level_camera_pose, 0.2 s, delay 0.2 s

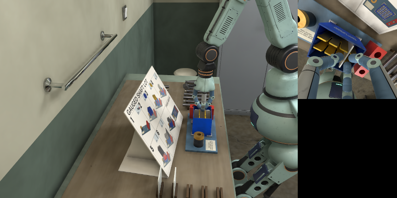R 221 625 1078, -1 100 -1, 15 1 99, 11, tips 0 -18 146, 10 6 147, -11 6 146. Base. Camera 750, -1 47 88, 100 3 0
R555656519499600499515501599011t500500500i500500500m500500500 B500500500

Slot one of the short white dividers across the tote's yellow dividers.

R555650519499600499513501599016t500498500i504502500m496502500
